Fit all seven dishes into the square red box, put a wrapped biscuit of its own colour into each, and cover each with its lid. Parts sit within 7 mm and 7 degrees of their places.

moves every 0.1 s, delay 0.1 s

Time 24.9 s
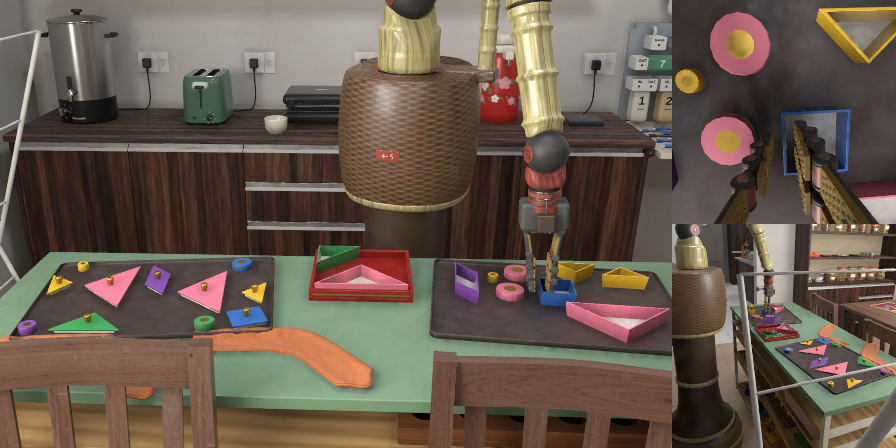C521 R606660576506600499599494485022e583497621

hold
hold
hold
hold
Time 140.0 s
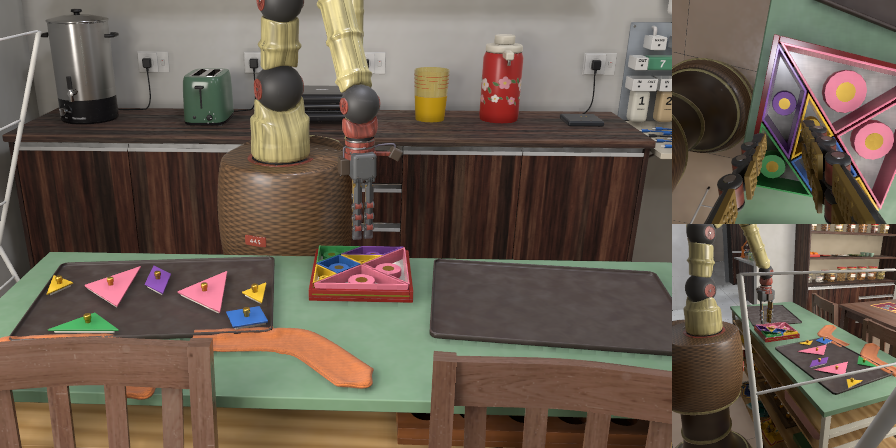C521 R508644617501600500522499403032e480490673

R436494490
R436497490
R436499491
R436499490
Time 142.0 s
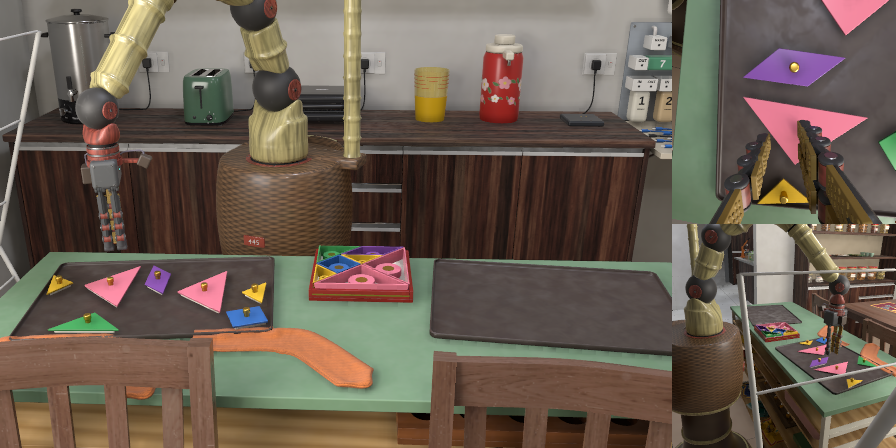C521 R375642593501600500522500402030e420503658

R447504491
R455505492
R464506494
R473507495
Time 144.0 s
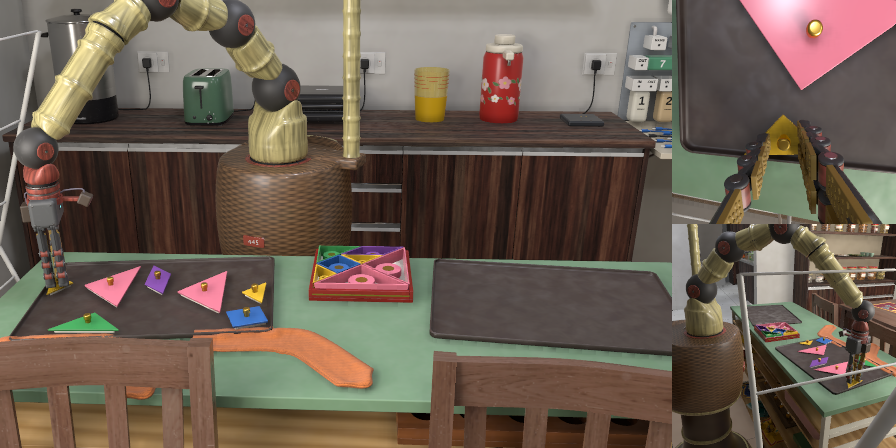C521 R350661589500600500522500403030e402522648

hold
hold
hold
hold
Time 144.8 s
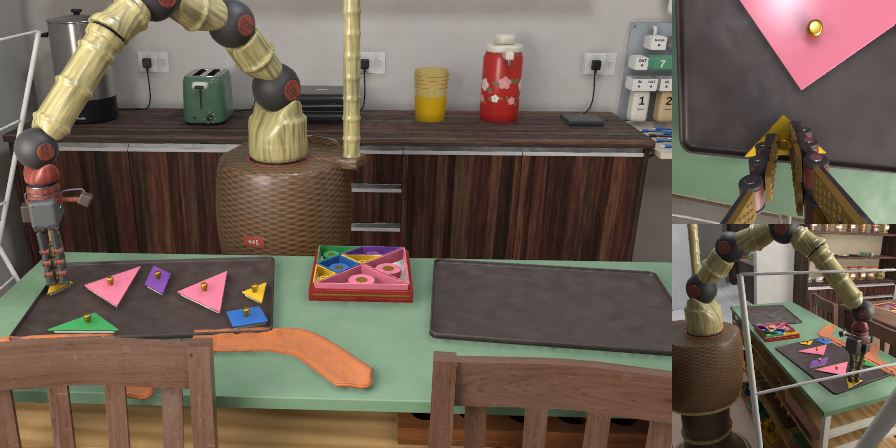C521 R351661589500600500522500402011e402522648

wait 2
R502498500
hold
R501496501
R501485501
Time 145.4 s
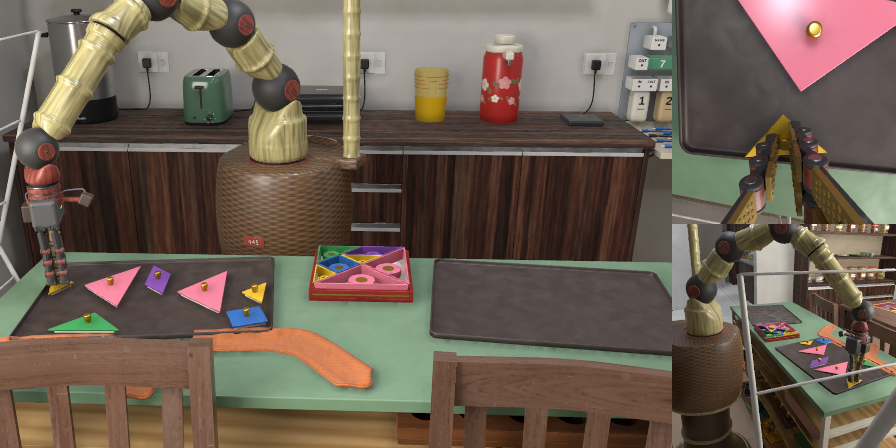C521 R351661589500600500522500403011e402522648

R504471501
R515459500
R529455500500501500500
R546462500500502500500
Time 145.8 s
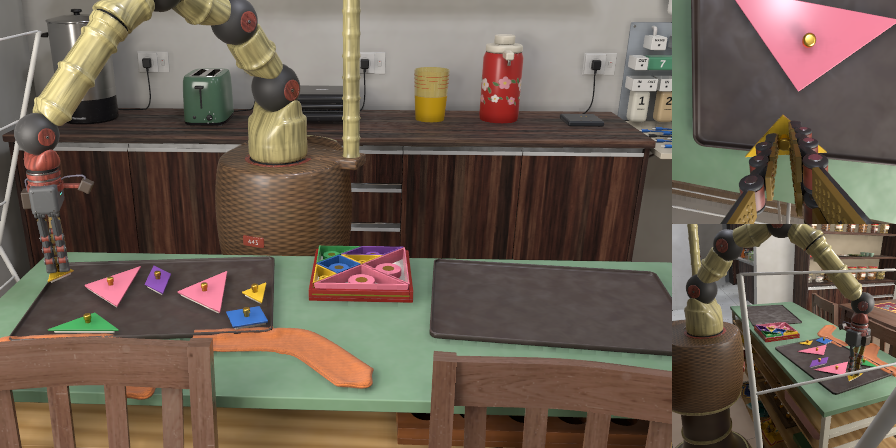C521 R354649589500600500522500402011e409512653

R558473501500503499500
R565486501501504499500
R566492500501504499500
R567497500500504499500
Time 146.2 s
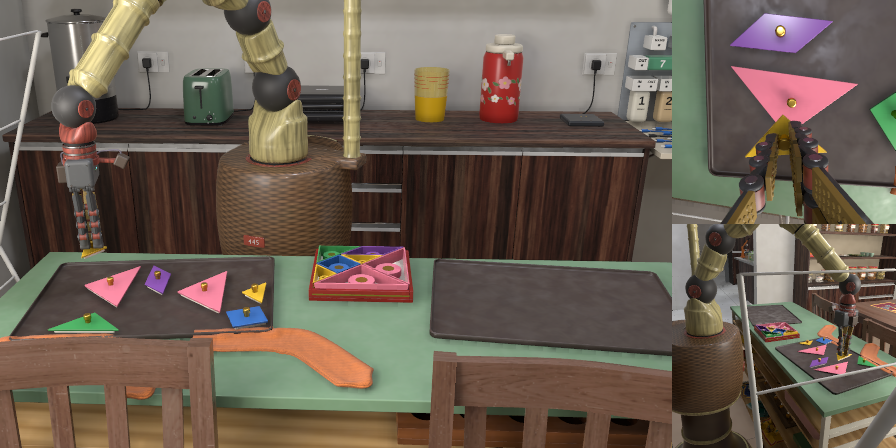C521 R378639589500600500517500402011e424501656

R566498500500504499500
R566498501500504499500
R567499501500504499500
R566499501500505499500
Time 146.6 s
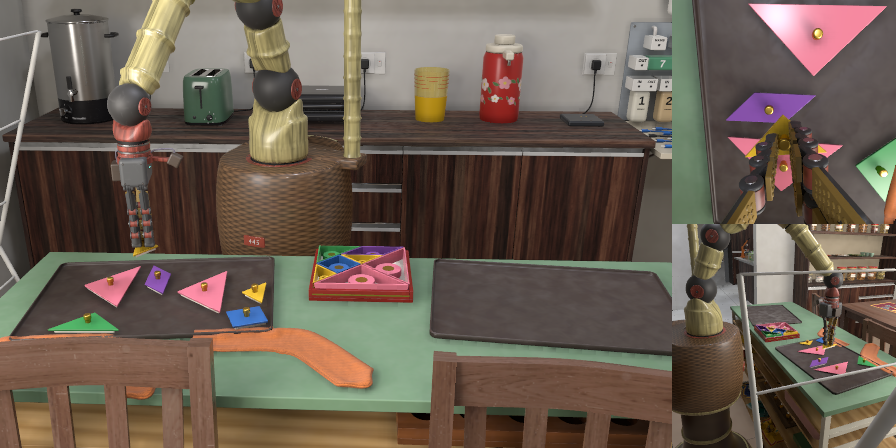C521 R402639589499600500513500401011e434497658

R566499501500505499500
R566499500500504498500
R566499500500504498500
R565499500500504499500
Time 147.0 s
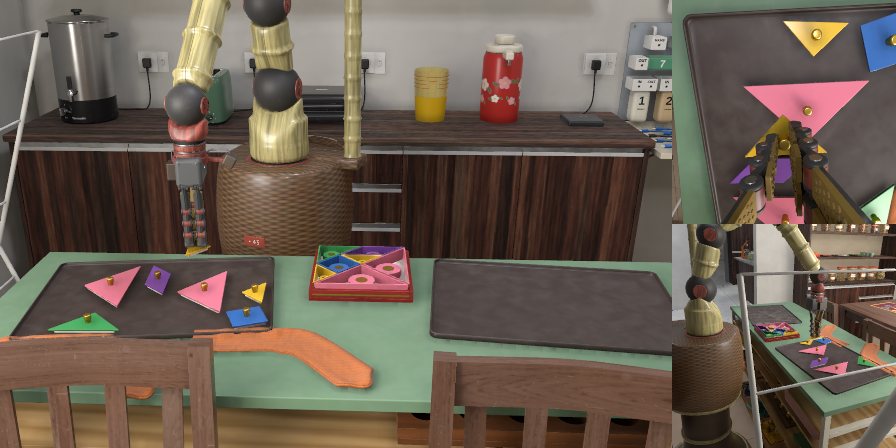C521 R433639589500600500506500400011e450494659

R565499501500504499500
R566499501499504499500
R565498500499504498500
R564500500500504498500
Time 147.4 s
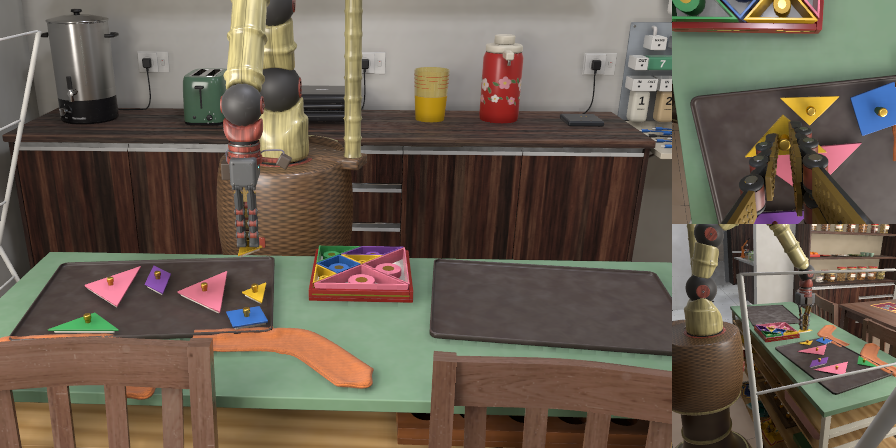C521 R461639589499600499500499400011e462493660

R561502500500504499500
R555506500
R547509501
R534514501
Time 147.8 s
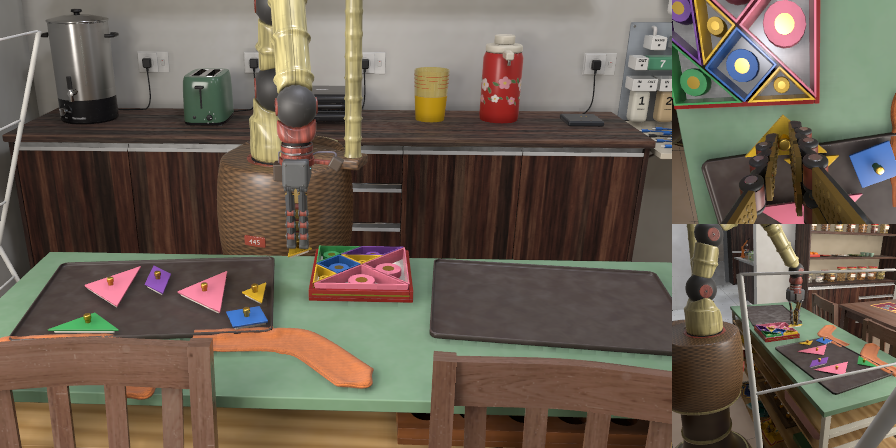C521 R485641589499600500496500400011e473495658

R522517501
R511516500
R504512500
R500506501500501499500
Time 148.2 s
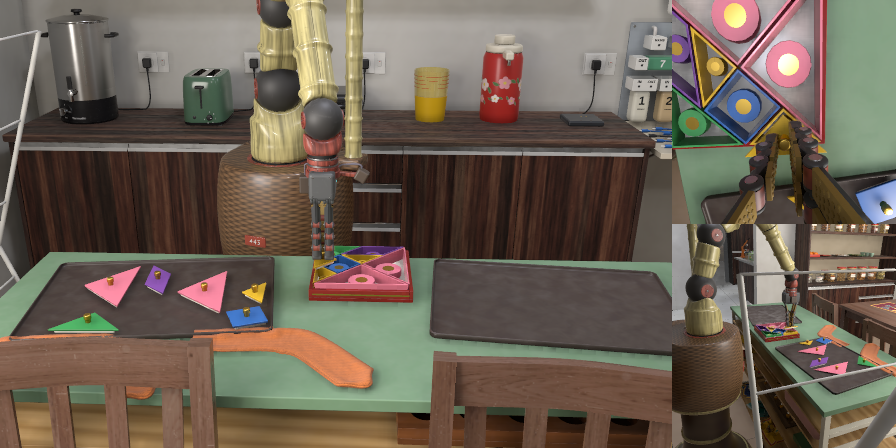C521 R494648589500600500496500400011e476499654

hold
hold
hold
hold
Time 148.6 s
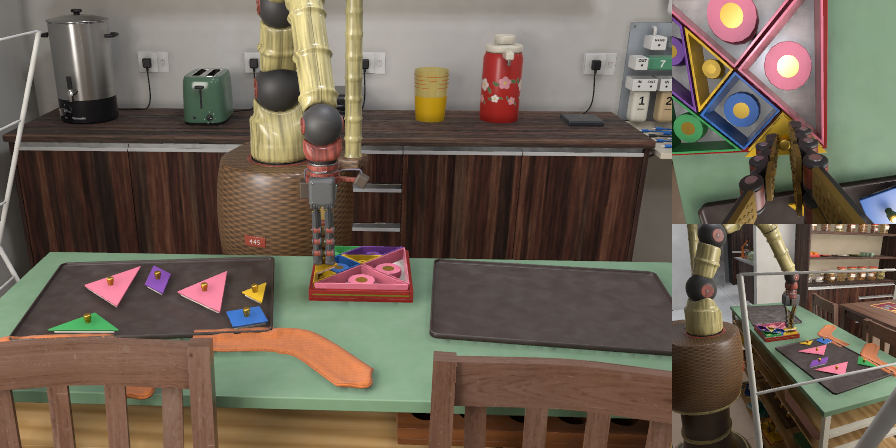C521 R494649589501600500495500400011e476499654

hold
R498499501
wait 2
Re501498494
hold
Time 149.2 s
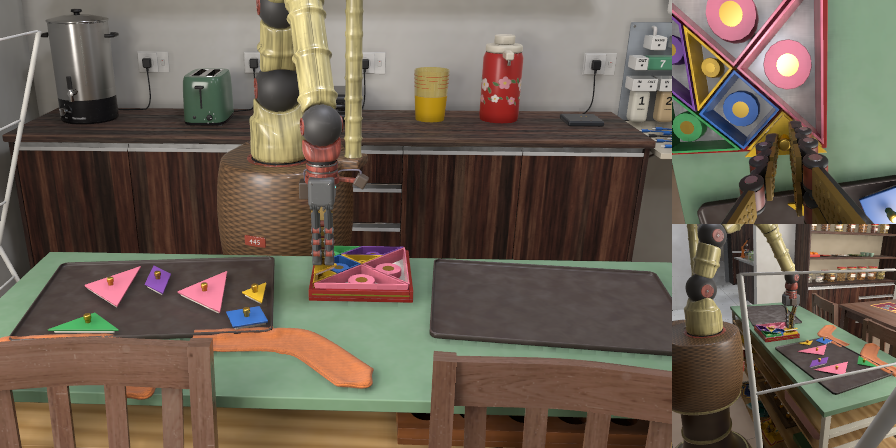C521 R493650589501600500495500400011e476499653

hold
R500502501500503500500
R499505502499505500500
R498507502499504500500
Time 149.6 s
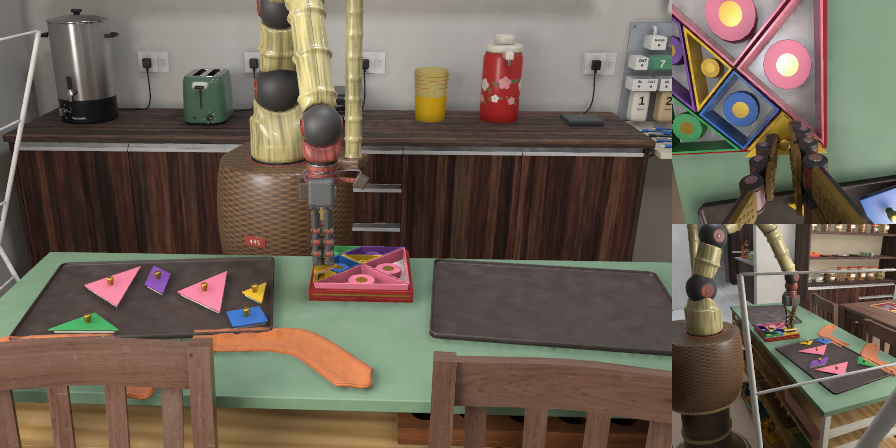C521 R494651589501600500492500400011e476500652

R497505502
R498505501
R499504501
R500504501
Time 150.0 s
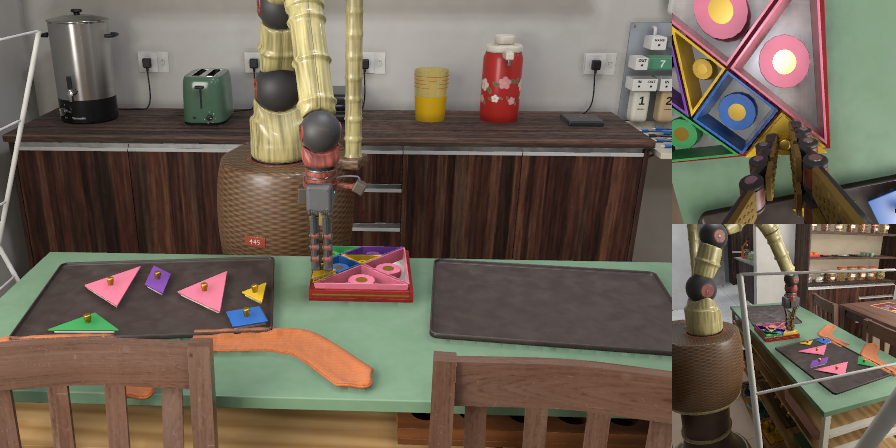C521 R493653589501600499490499401011e476500651

hold
hold
hold
R500499502500500501511
hold
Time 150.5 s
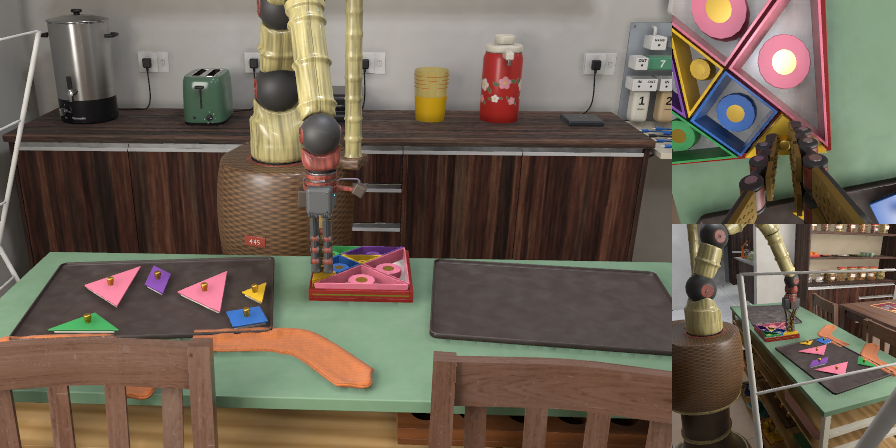C521 R493654589501600499490499401011e477501651

R499499502500500500500
hold
hold
R500499501
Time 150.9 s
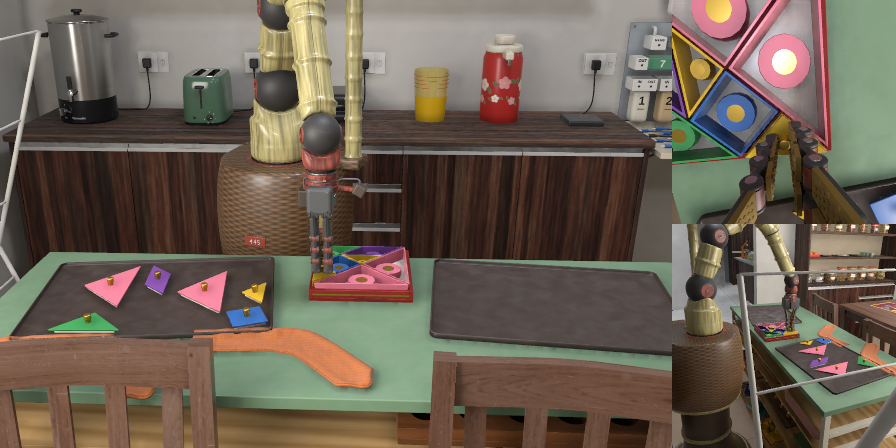C521 R493654589501600500490500401011e477501651

R500499501
hold
hold
hold
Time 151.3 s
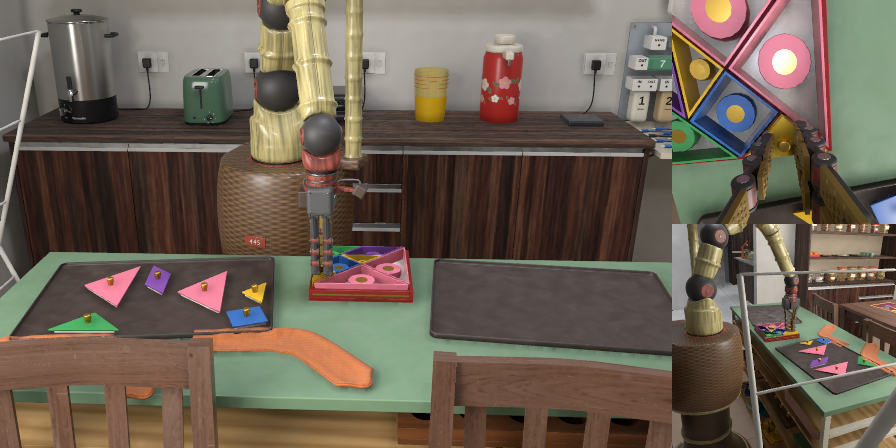C521 R493654589500600500490500401022e477501650

R499491501
R499480500
R492473493500499500508
R480473481500498500500
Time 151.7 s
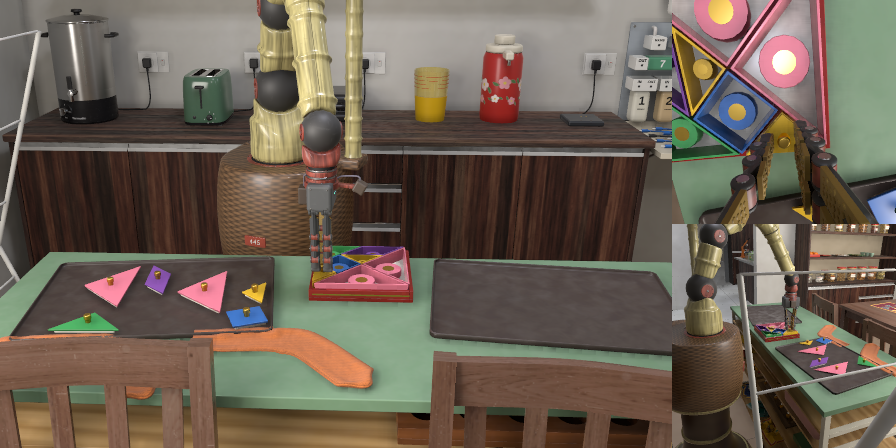C521 R493650588501600499490499401022e475498654

R468480468500496500500
R460487459500494500500
R457494457500493500500
R457498458500493501500
